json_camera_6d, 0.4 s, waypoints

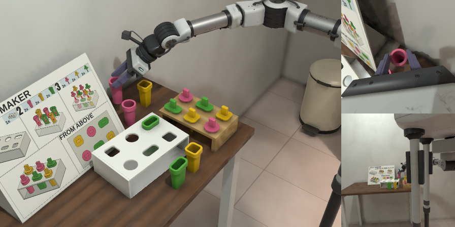R -176 -110 1455, -74 57 36, -13 -64 76, 45. Base. Camera 998, -1 -76 -65
{"arm": {"position": [-0.176, -0.110, 1.455], "rotation": [-0.666, -0.511, -0.543, -0.126, -0.641, 0.757], "gripper": 0.045}, "base": [0.000, 0.000, 0.000]}

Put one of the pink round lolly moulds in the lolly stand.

{"arm": {"position": [-0.158, -0.120, 1.367], "rotation": [-0.666, -0.510, -0.544, -0.125, -0.642, 0.756], "gripper": 0.032}, "base": [0.000, 0.000, 0.000]}
